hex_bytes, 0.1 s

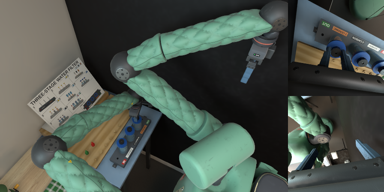R 376 537 569, 0 100 0, 51 0 86, 110. L -63 1046 704, 0 100 0, -28 0 -96, 28. Base. Camera 2059, -1 77 64, 100 2 0

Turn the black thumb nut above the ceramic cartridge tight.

8008008008008008000008008008007FE807A74FF0800800800
